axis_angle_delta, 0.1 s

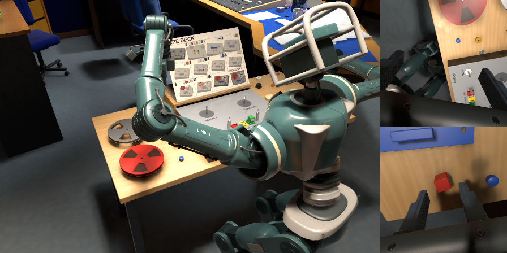R 237 -608 66, 0 0 -100, 96 -27 0, 44. L 369 299 374, 0 0 -100, 76 -65 0, 110. Base. Camera -332 768 838, 62 -52 -59, -65 -76 -2

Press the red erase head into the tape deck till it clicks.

right position: -0.2 0.1 -1.7; rotation: 0.00 0.00 1.00 6.0
base: 0.0 0.0 0.0
